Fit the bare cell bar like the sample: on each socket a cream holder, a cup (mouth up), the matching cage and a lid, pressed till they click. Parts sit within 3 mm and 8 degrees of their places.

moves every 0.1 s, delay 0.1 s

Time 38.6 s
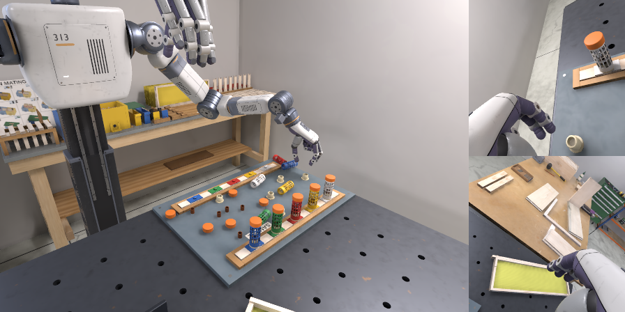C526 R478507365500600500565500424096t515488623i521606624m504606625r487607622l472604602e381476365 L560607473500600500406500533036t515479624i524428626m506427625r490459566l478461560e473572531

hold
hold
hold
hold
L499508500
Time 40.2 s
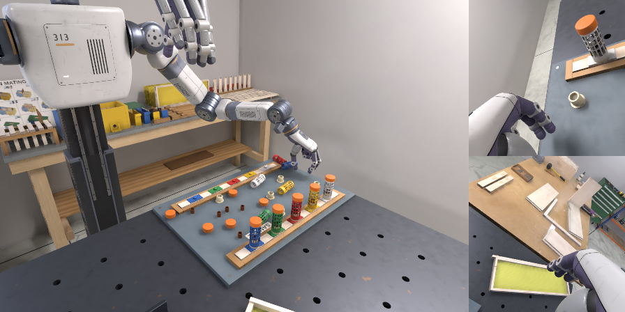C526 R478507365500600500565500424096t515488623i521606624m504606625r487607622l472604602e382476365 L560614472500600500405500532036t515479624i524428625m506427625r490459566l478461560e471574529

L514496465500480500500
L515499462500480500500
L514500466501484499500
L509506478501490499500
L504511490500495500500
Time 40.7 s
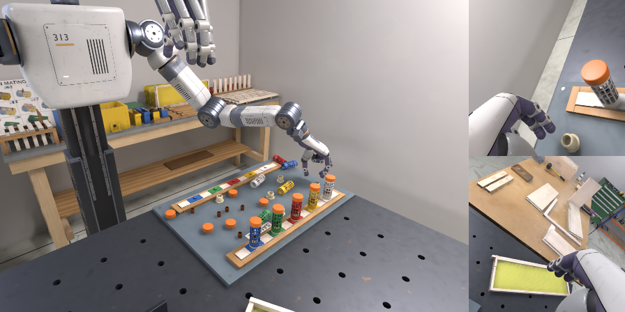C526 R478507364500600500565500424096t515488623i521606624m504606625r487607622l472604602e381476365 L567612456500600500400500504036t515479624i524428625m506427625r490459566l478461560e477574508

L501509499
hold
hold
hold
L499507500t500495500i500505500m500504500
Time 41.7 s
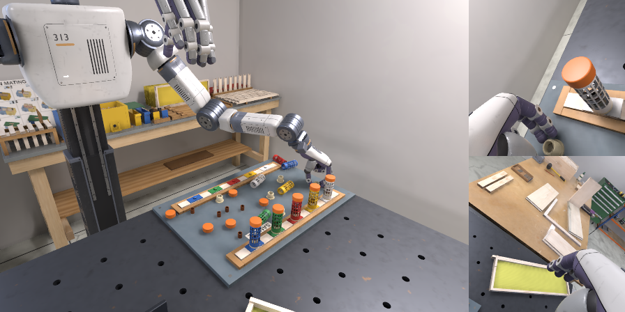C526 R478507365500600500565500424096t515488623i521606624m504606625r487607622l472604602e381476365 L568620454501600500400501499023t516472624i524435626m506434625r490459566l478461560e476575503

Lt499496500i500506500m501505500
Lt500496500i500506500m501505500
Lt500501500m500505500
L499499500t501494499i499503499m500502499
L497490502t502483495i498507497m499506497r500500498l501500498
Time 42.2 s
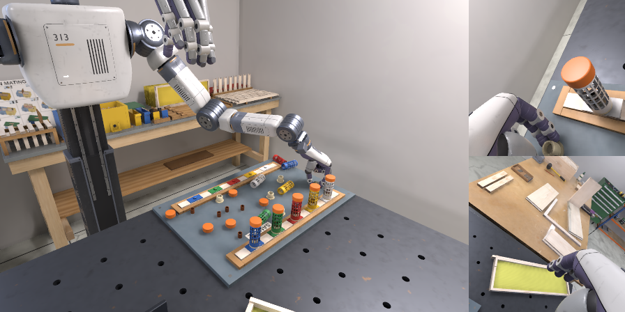C526 R478507365500600500565500424096t515488623i521606624m504606625r487607622l472604602e381476365 L568619454501600500400501499015t515471625i524442626m506440626r490459566l478461560e476575503

L492481506500501500500t503472489i498511495m499510494r500500497
L478481517500503500500t503472488i498514494m499512494l501499497
L463488528500505500500t503473489i497515494m500513494r500500497
L451494536500506501500r500500497l501500498
L448495539500507501500r500500497l500500498
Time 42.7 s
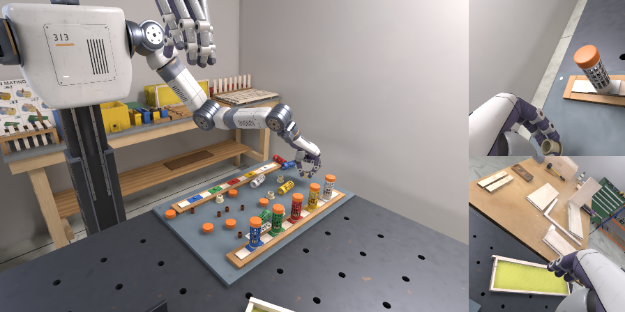C526 R478507365500600500565500424096t515488623i521606624m504606625r487607622l472604602e381476365 L557613461501600500400501504010t515466624i524443625m506439625r490459562l479460556e471578513

L449496538500507501500r500500497l500500498e464504556
L452497536500507501500
L456498532500505501500r500499497l500499498
L464499526500504500500
L476503517
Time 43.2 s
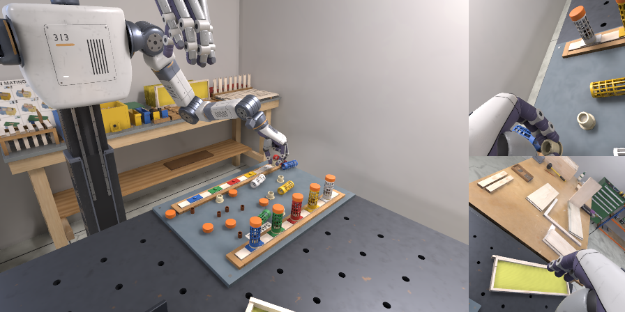C526 R478507365500600500565500424096t515488623i521606624m504606625r487607622l472604602e382476365 L532611479501600500401501515010t515466624i523442625m507439625r491459558l479460553e452580539

L486507510i498514495r499499498l500499498
L494506504
hold
hold
hold
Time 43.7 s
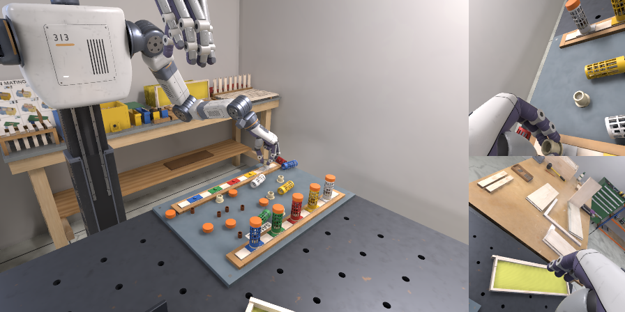C526 R478507365500600500565500424096t515488623i521606624m504606625r487607622l472604602e381476365 L527612482501600500401501516010t514466624i525443625m507439625r490458556l478458551e445580544

L499500500502501499500
L498500499504501498500
L499501498503500498500
L500502499
L500505500
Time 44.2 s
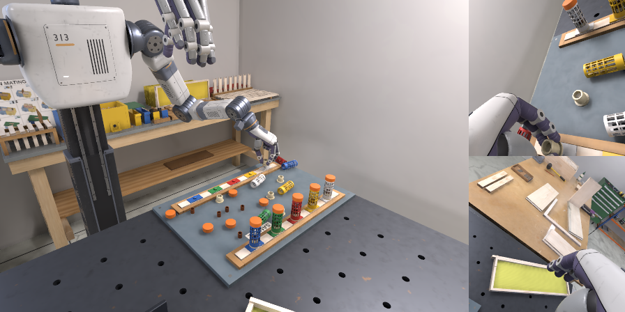C526 R478507365500600500565500424096t515488623i521606624m504606625r487607622l472604602e382476365 L527613482503600503401502517010t514466624i525444625m507439625r490458556l478458551e445580544

L499509500
L499512500
L499514501t506474489m498514494r500499500
L499517501
L499520502
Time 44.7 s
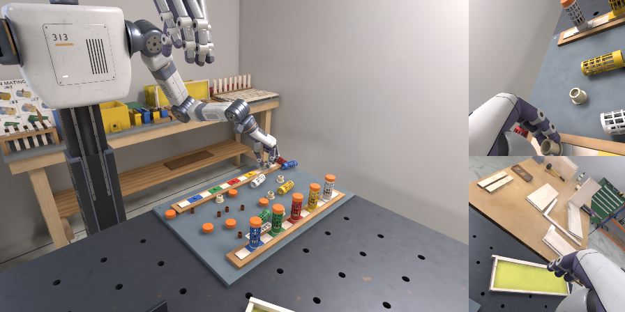C526 R477507365500600500565500424096t515488623i521606624m504606625r487607622l472604602e382476365 L527615482504600503401504517009t514466624i525444625m506440624r490458556l478458551e443581544

L499521502t504474489m500513495
L499522503
hold
L499519502
L499514502
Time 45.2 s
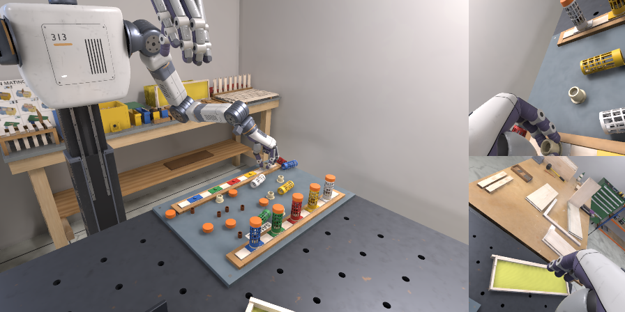C526 R476507365500600500565500424096t515488623i521606624m504606625r487607622l472604602e381476365 L527616482506600502402505517009t515467624i525444625m506440624r490457556l478458551e443581543

L500509501
L500505501
L500502500
hold
L500502500
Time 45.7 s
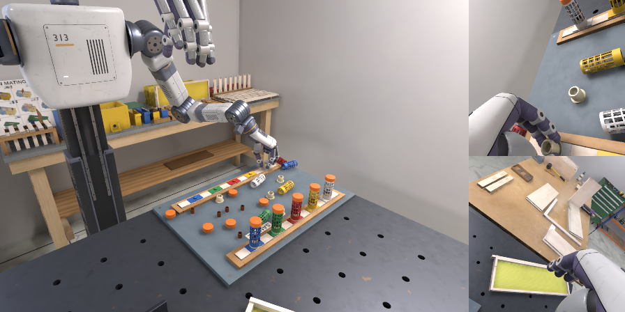C526 R477507365500600500565500424096t515488623i521606624m504606625r487607622l472604602e381476365 L527616482503600503401503516009t515467624i525444625m506440624r490457556l478458551e443581543

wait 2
L500502500500501500500t501486496i498507498m500506498
Lt500499500i500501500m500501500
Lt500502500i500498500m500498500
Lt500503500i500496500m500496500
Lt500509499i500486499m500489500r500501502l500501501
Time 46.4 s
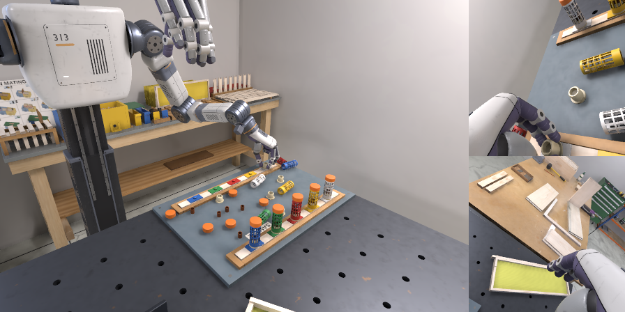C526 R477507365500600500565500424096t515488623i521606624m504606625r487607622l472604602e382476365 L527616482504600503402503517014t515469624i525442626m506439624r490457556l478458551e443581544

L500500500t500513500i501482499m500485501r500503503l501503503
L501490499500501501500t500508501i499487500r500502506l501502505
L504480495500502501500i498496500m500497500r500501504l500501503
L514482479499506501500t500499500i498501500m500502500l500500502e527495491
L523491463498510502500r500500502l500499503
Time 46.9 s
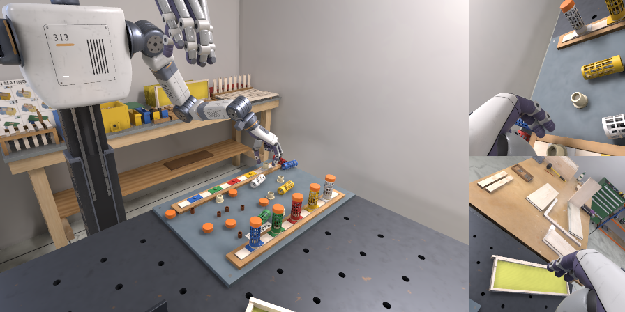C526 R478507365500600500565500424096t515488623i521606624m504606625r487607622l472604602e382476365 L528611481503600503402502519040t514480625i524426625m506425625r490460561l478461555e445580544

L527499458498511502500
L524504463499509502500r500500502
L515511477499506501500r500500502l500500501
L507515490r500500502
L501512498r500500502
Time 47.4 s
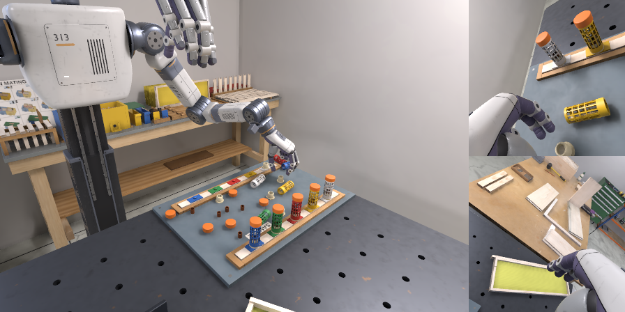C526 R478507364500600500565500424096t515488623i521606624m504606625r487607622l472604602e381476365 L539613464500600501406499534037t515479624i524427625m506427625r490460564l478460558e461579533

L500505500l501501501
hold
hold
hold
L499506500t500496500i500504500m500505500
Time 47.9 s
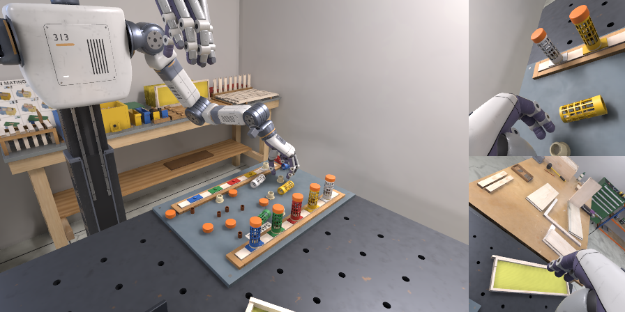C526 R478507365500600500565500424096t515488623i521606624m504606625r487607622l472604602e382476365 L539615464500600500406500534037t515479624i524427625m506427625r490460566l479461559e460579532

L499511500
L499512500t500496500i500504500m500505500
L500508500t500496500i500504500m500505500
L500504500t500496500i500504500m500505500
Lt500496500i500504500m500505500
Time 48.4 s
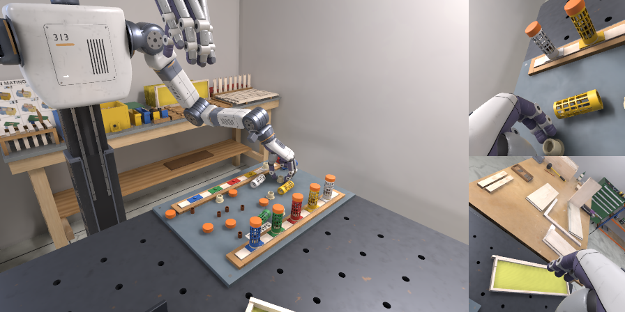C526 R478507365500600500565500424096t515488623i521606624m504606625r487607622l472604602e381476365 L539619464500600500406500534025t515473624i524433625m506434625r490460566l479461559e459580532

Lt500496500i500504500m500505500
L500500500t500496500i500504500m500505500
Lt500496500i500504500m500505500
L500499499t500501500i500504500m501500500
L499490499500501500500i500504500m500500499
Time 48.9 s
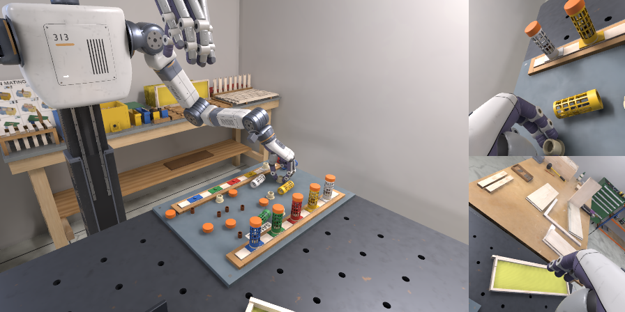C526 R478507365500600500565500424096t515488623i521606624m504606625r487607622l472604602e381476365 L539619464500600500406500534015t515470625i524438625m506440626r490460566l479461559e459580532

L496479499500504500500t500494499i500501500m500504499
L482472498500511500500t502483495i499504498m499508497r500499498l500499498
L465474495500518500500t502481495i499505498m500509497r500500497l501500497
L450483492500525500500t502481494i498508497m500509496r500500497l501500497
L443493490500528501500t502480493i498510496m500511495r500500497l501500498
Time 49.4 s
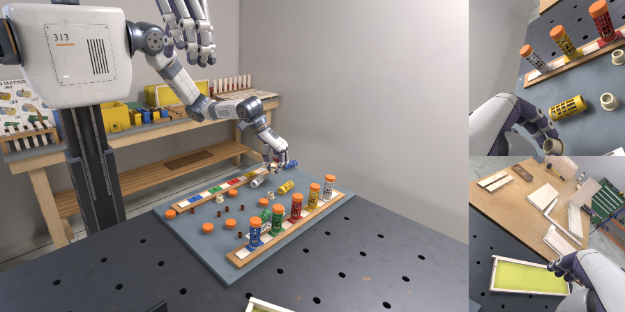C526 R478507365500600500565500424096t515488623i521606624m504606625r487607622l472604602e381476365 L529609462501600500414500550011t515467624i524439625m506441625r490460564l479461557e459577538

L442499490500529501500t502478492i498512496m499512494r500500497l500500498
L445500491500527501500t502475490i498513495m499513493r500500497l500500498
L452502492499522501500t503474489i498513495m499513493r500500497l500500498
L461505493499516500500r500499497l500499498
L474510495500509500500l500499498
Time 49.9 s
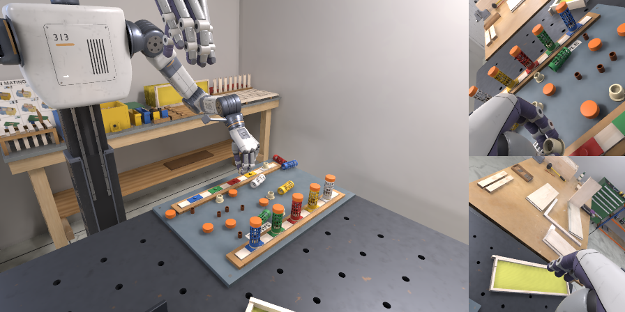C526 R478507365500600500565500424096t515488623i521606624m504606625r487607622l472604602e382476365 L502608457500600500444500583010t515467624i524440625m507442625r490460559l479460554e455572550

L486513497500505501500
L496510499r500499498l500499498
hold
hold
Lt502474489r499499499l500499500
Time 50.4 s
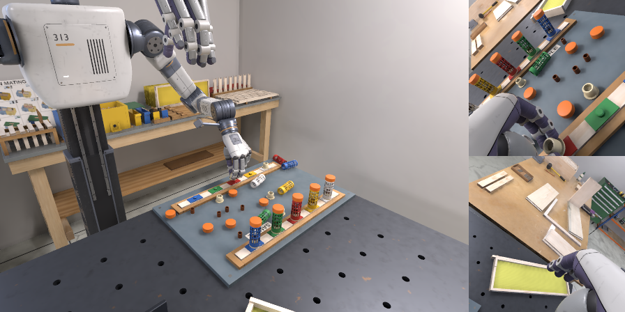C526 R478507365500600500565500424096t515488623i521606624m504606625r487607622l472604602e381476365 L497612456500600500449500586010t516466624i524440625m507442625r490458556l478459551e452572552

hold
L500500501500500498500
L500500502500500494500
L500501503500500494500
hold
L500504501500500499500
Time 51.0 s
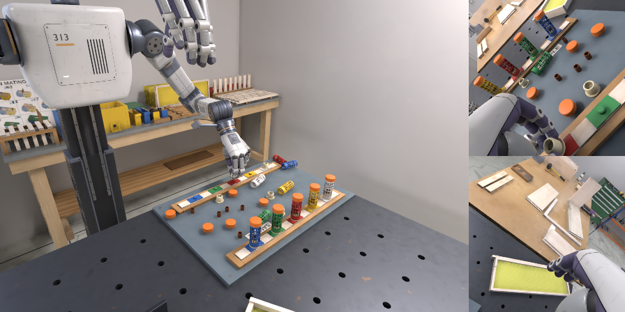C526 R478507365500600500565500424096t515488623i521606624m504606625r487607622l472604602e382476365 L497612457506600500449503586010t516466624i524439625m507442625r490458556l478458551e450572553

L500507500
L500511500
L500512500
L499513501
L499516502
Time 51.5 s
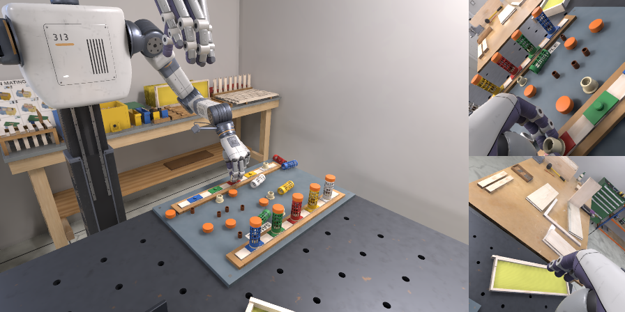C526 R477507365500600500565500424096t515488623i521606624m504606625r487607622l472604602e382476365 L497615457507600500450504586010t515466624i524439625m507443624r490458556l478458551e449573553

L500518502
L500518503
L499517503
hold
L499514503
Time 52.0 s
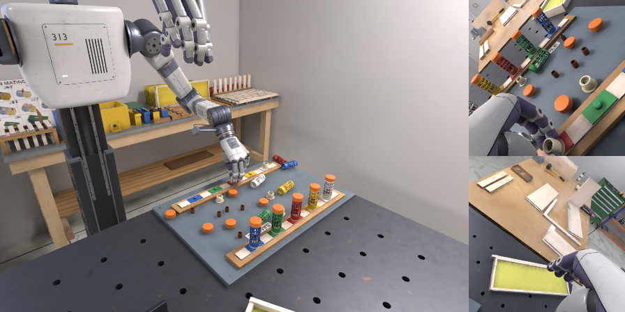C526 R477507365500600500565500424096t515488623i521606624m504606625r487607622l472604602e381476365 L497616456508600498450506586010t515467624i524440624m506444623r490458556l478458551e448573553

L500509502
L500505501
L500502500
L500500500
hold
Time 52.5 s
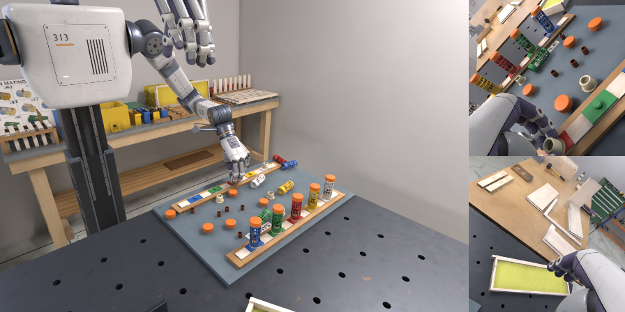C526 R477507365500600500565500424096t515488623i521606624m504606625r487607622l472604602e381476365 L497616457506600500450503586010t515466624i524439625m507443624r490458556l478458551e449573553

L500501500500500500500
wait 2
Lt502480493i498510497m499509496r500499500
L500501500500501500500t501493498i499503499m500503499r500499500
Lt500501500i500499500m500499500r500501500
Lt500503500i500497500m500497500r500501500
Lt499504500i500495500m500495500
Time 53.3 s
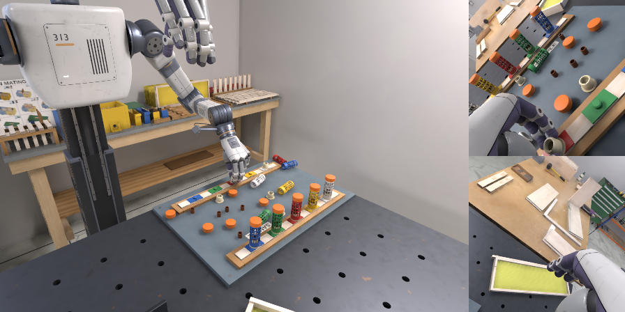C526 R478507365500600500565500424096t515488623i521606624m504606625r487607622l472604602e382476365 L497616457506600500450503587013t516468624i524438625m506442624r490458556l478458551e449573553

L500499500t499512500i500487500m500484501r500500503l501502502
L501488499t499510500i500489500m500482501r500501504l500501503
L505478496500501500500t500506500i500496500m500485501r500501507l500501504
L522479485500503501500m500497500l500501503
L539488474500506502500m500503500r500501504l501502504
